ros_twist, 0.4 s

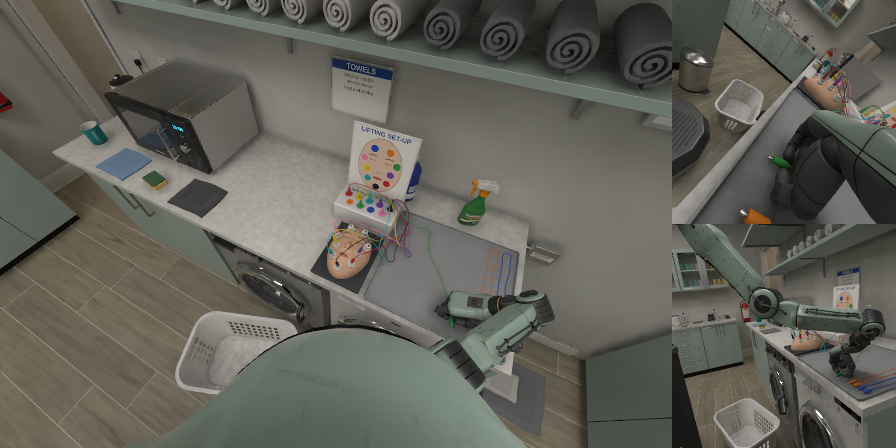R 443 -334 3, 4 2 -100, 32 95 4, 7, tips 22 37 129, 24 75 131, 8 53 89, -13 48 80. Base. Camera 104 8 912, 60 7 -80, 11 -99 0

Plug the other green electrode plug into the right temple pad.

twist: {linear: {x: 0.000, y: 0.001, z: -0.010}, angular: {x: 0.00, y: 0.00, z: 0.00}}
gripper: {position: 0.007}
thumb: {thumb_x: 0.000, thumb_y: 0.000, thumb_z: 0.000}
index: {index_x: 0.000, index_y: 0.000, index_z: 0.000}
middle: {middle_x: 0.000, middle_y: 0.000, middle_z: 0.000}
ring: {ring_x: 0.000, ring_y: 0.000, ring_z: 0.000}
cmd_vel: {linear: {x: 0.000, y: 0.000}, angular: {z: 0.000}}
